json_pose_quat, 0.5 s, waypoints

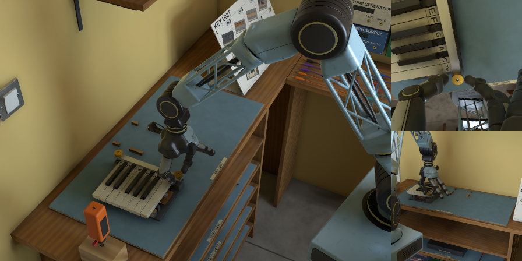R 625 233 81, 0 0 -100, 1 -100 0, 34, tips 0 -29 176, 30 124 157, 0 27 178, -30 125 157. Camera -124 1021 1223, 49 -57 -67, -76 -65 0
{"arm": {"position": [0.625, 0.233, 0.081], "rotation": [0.002, -1.000, -0.006, 0.001], "gripper": 0.034, "thumb": [0.000, -0.029, 0.176], "index": [0.030, 0.124, 0.157], "middle": [0.000, 0.027, 0.178], "ring": [-0.030, 0.125, 0.157]}}

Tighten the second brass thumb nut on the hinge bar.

{"arm": {"position": [0.627, 0.231, 0.082], "rotation": [-0.001, -0.960, -0.278, 0.001], "gripper": 0.033, "thumb": [0.000, -0.030, 0.176], "index": [0.030, 0.123, 0.157], "middle": [0.000, 0.028, 0.178], "ring": [-0.030, 0.124, 0.158]}}
